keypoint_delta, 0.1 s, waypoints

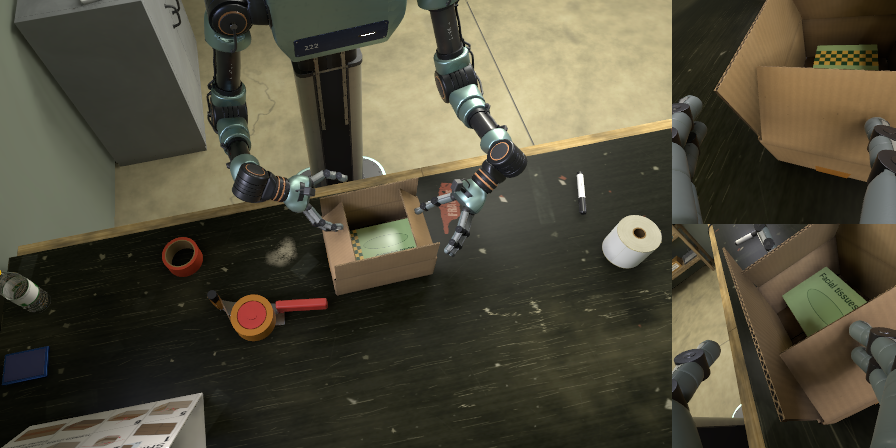R -55 1134 670, 84 54 7, -15 35 -92, 108, tips 0 -62 145, 12 61 147, -12 65 146. L 181 1153 598, -69 54 -48, -42 25 87, 126, tips 0 77 145, 12 -74 147, -12 -74 147. Base. Camera 1318, -5 88 47, 100 5 0

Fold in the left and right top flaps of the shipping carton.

R521520492498481510510499526t500500500i500500499m500493501 L487523502497496492506496496t500496501i500500500m500500501 B500500500
